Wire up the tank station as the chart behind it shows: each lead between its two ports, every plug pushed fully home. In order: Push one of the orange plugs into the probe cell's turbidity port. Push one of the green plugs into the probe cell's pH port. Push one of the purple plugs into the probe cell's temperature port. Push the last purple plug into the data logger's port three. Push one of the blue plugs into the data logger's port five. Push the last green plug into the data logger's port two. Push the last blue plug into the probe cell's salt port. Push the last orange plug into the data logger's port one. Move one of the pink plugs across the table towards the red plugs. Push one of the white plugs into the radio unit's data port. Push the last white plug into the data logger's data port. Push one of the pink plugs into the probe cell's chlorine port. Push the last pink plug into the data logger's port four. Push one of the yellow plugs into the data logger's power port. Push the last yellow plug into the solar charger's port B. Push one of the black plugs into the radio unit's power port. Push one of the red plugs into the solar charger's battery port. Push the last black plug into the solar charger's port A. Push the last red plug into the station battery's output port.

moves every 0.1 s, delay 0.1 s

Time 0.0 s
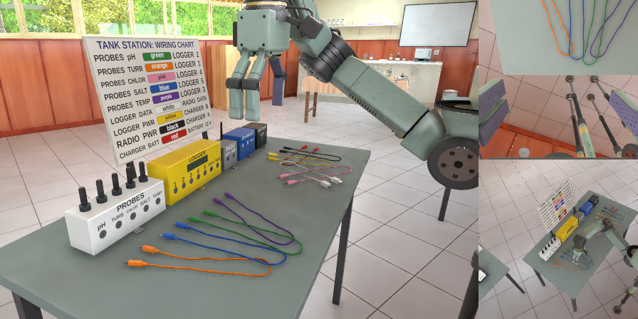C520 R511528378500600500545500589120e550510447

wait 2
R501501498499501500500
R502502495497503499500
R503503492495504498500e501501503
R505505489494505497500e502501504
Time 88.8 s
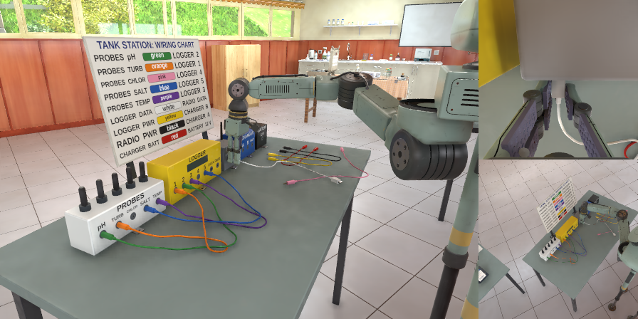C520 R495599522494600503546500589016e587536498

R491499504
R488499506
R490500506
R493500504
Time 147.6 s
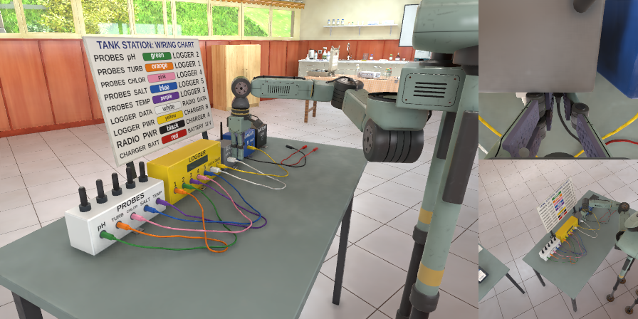C520 R498599533497600502545500589012e590543527

hold
R497501501
R500501500
R501500499
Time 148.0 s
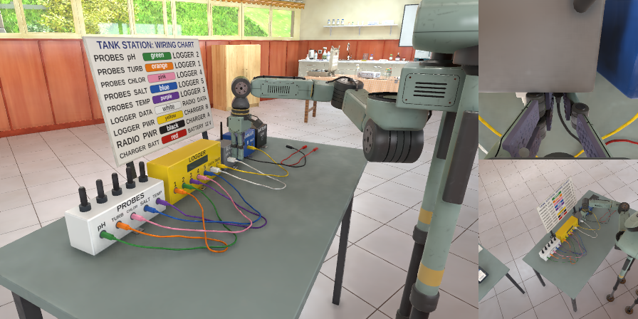C520 R498599533497600502545500589012e590543527

hold
hold
R500500499499500500513
hold
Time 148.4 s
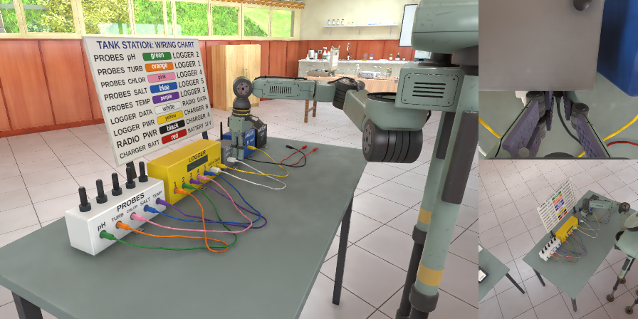C520 R498599533495600503546500589012e592543527

hold
hold
hold
hold
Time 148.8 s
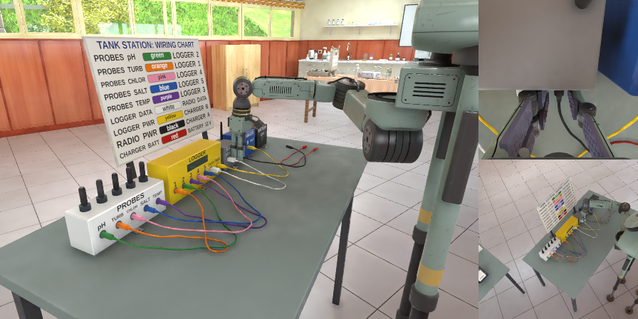C520 R499599532495600502545500589025e592543527

R501497500
R504493499e502493499
R509486498500501499500e507489498
R516480499500503499500e513487497
R524480506500510499531e521487496
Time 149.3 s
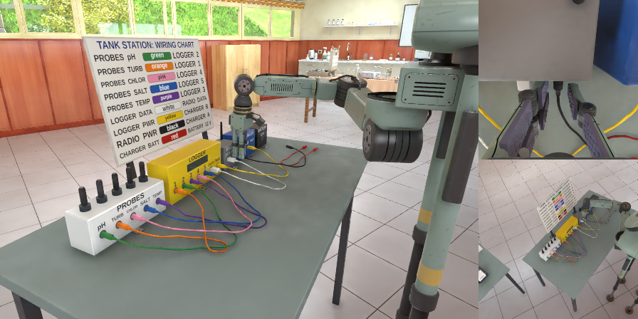C520 R500596532496600502546500589025e593541526

R531486517499518499500e526492496
R537493527499525500500e530495495
R543498535499531499500e533497494
R547500539499534499500e532497493
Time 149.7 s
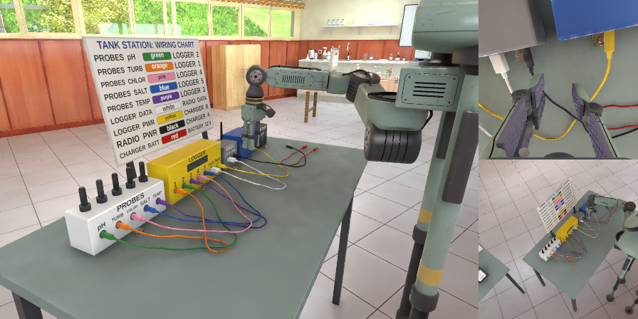C520 R513589538497600503566500575040e604537524

R547500541499535499500e530497492
R545500540500534500500e526498492
R546500540500535500500e523497492
R547500539500534499500e520497492
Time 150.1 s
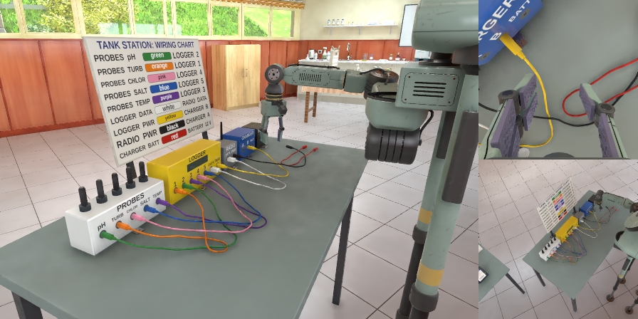C520 R533589556499600502595501532056e617536521

R546500539499534499500e516498493
R546500540499535500500e513501495
R546501539500534500500e510500496
R541505534500530500500e508502497
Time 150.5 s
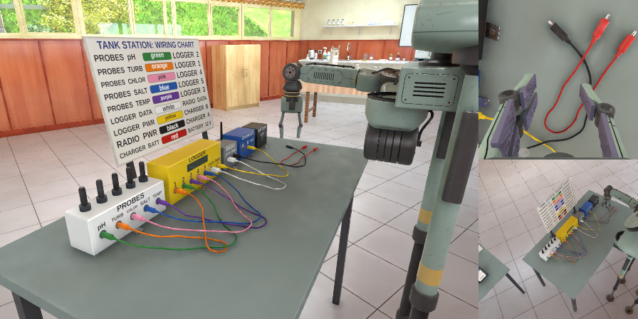C520 R553589573500600501598500480056e625536519

R532511528500524500500e504506500
R521514519500515499500
R511513510500508499500
R503509503500503500500
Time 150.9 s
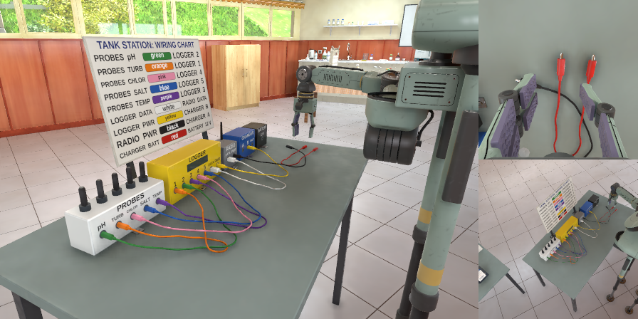C520 R567593586500600500584500446056e627538518

R500505501
R500501500501500500500
hold
hold
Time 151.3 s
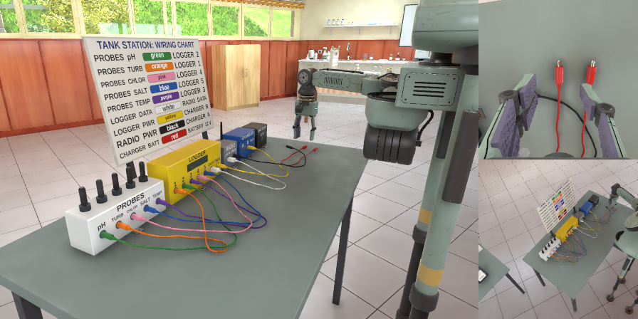C520 R568596587500600500583500444056e627539518

R500502499500500500474
R500506498
R500513498500501500500
R500517499
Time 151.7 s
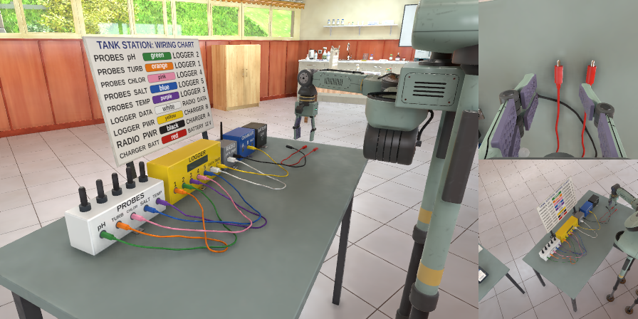C520 R568597586500600500583500444052e628540518

R500519500
R500519500e501507501
R500514500e501504500
R500508500e501504500
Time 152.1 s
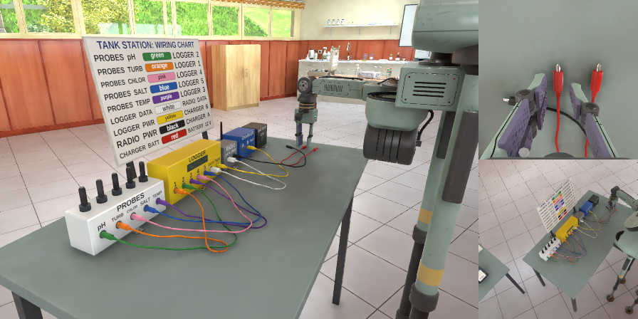C520 R568605586500600500582500443030e629543519

R500503500e500500500
R500501500e500499500
hold
hold
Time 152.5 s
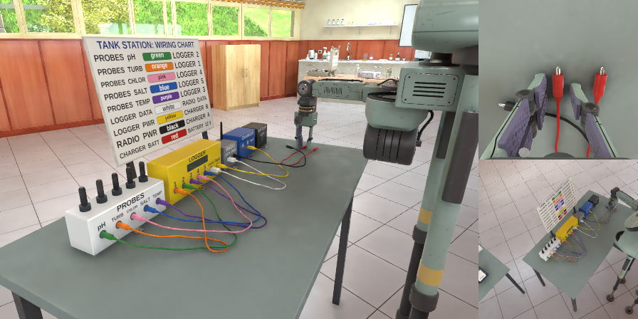C520 R568607586500600500582500443030e629544519

R500500500500500500470
hold
hold
hold
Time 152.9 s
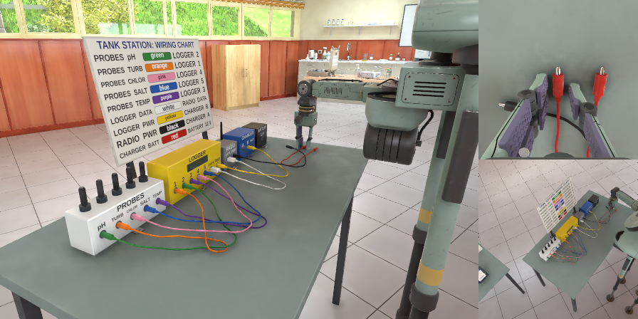C520 R568607586500600500582500443023e629544519

hold
hold
hold
hold
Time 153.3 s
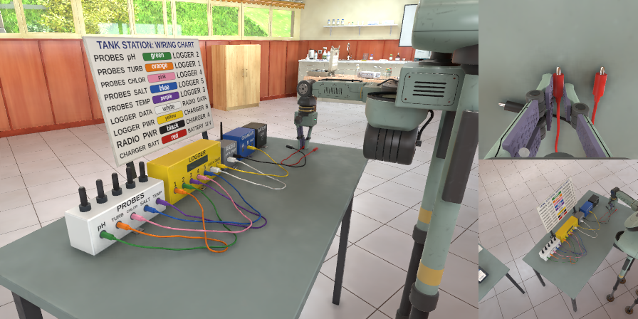C520 R568607586500600500582500443012e629544519

R500499500
R500494500
R500486500
R499475499501498500500
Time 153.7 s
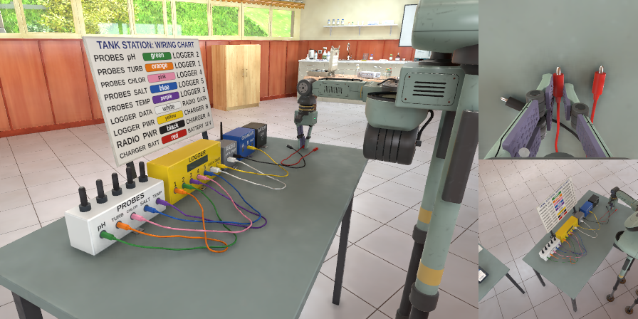C520 R568605586500600500582500443011e629544519

R496467498501495499500
R489470494500487499500e493484499
R480480489500477499500e491488501
R470487484500466500500e490494503
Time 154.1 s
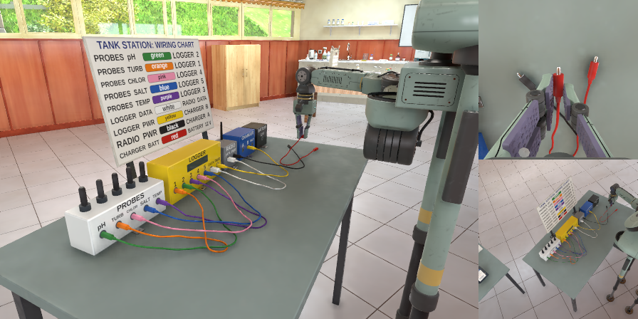C520 R565593584500600501589500455011e627538518

R464493481500458500500e488499505
R461497479500455500500e486501506
R461499479501455500500
R461500479501454500500
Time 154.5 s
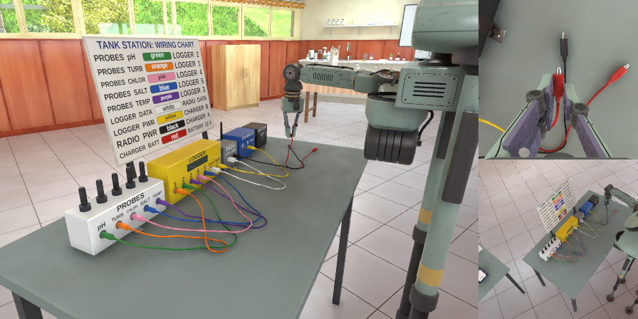C520 R549590576500600502599500516011e622537520

R461502480500455500500e482506507
R461505481500457501500e481505507
R462508483500460501500e480507507
R466513489500469501500
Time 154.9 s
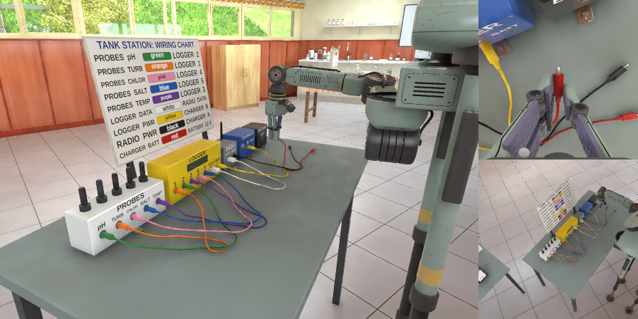C520 R533591567498600502568500573011e615539523

R471518497500479501500
R479516502501489501500
R488511503501496501500
R495504502
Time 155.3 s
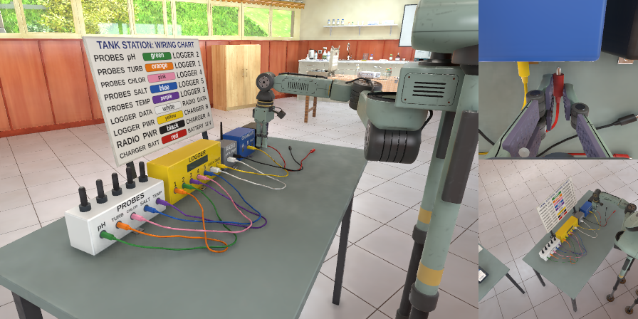C520 R522598566496600502546500589011e606544526

hold
hold
R501500500
hold
hold
